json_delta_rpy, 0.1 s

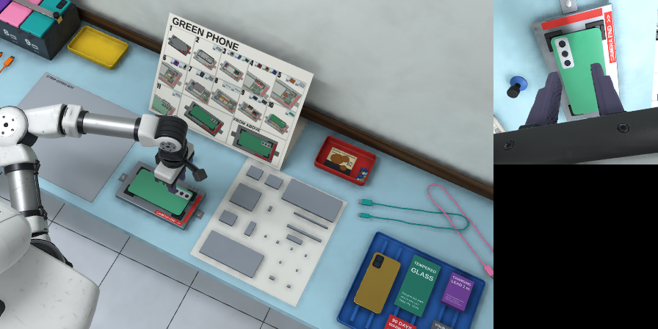R 636 -101 114, 0 -1 -100, -100 -1 0, 34. Base. Camera -40 -593 1627, 46 21 -86, 47 -88 4

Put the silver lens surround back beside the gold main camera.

{"arm": {"position": {"x": -0.7, "y": 0.3, "z": 1.0}, "grip": 0.67}}
